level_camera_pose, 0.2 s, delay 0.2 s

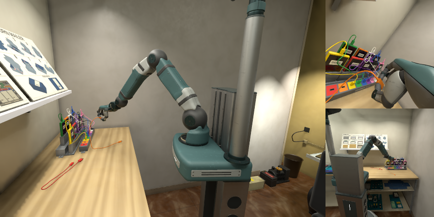R -417 306 1053, -38 91 15, -70 -39 59, 4, tips 18 33 107, 19 60 108, 6 45 63. Base. Camera 501, 1 20 98, 100 -3 0
R396577513462591515430461559004t500500500i500500500m500500500 B500500500

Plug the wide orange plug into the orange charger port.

R390590510435576502456460580000t501509495i501491496m500499500
